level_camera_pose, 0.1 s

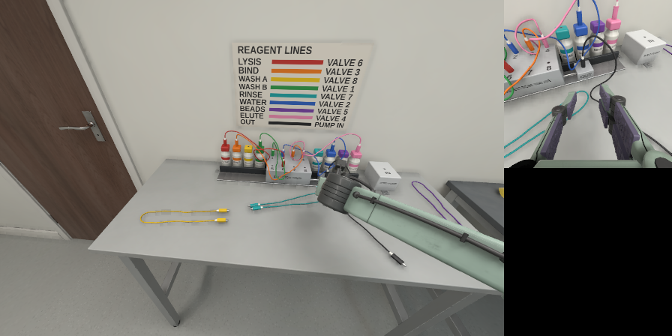R 260 421 472, 32 60 73, 91 3 -41, 39. Base. Head 6 36. Camera 1364, 0 58 81, 100 0 0
R565605368532560573591503459039 B500500500 E500500

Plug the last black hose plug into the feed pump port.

R565603364529569567580521444045 E500501
